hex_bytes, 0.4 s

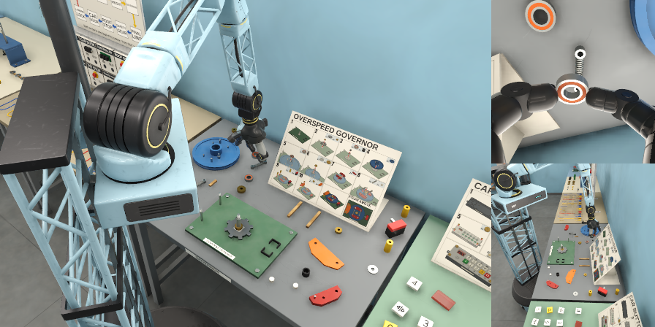R 43 1070 1282, 13 99 10, -48 -3 87, 26, tips 0 -27 158, 30 103 173, 0 22 160, -30 95 176. Base. Camera 1151, 0 66 75, 100 0 0

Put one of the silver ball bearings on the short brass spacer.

AD54686D186A7FFA5BECB800800800800800800800800800800800800800800800
